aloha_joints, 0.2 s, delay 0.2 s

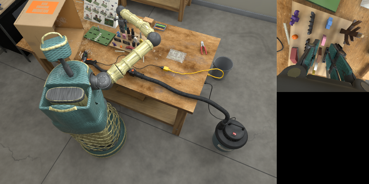R joints 113 53 70 98 -77 -87 -23, 769 -324 1012, 1 0 -100, 91 -42 1, 30. Torso joints 588. Base. Camera -813 -590 2486, 50 6 -86, 2 -100 -6
[1.975, 0.931, 1.226, 1.709, -1.342, -1.516, -0.408, 0.27, 0.588, 0.000, 0.000, 0.000]

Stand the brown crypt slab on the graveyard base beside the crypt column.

[1.993, 1.001, 1.200, 1.736, -1.356, -1.521, -0.451, 0.27, 0.588, 0.000, 0.000, 0.000]
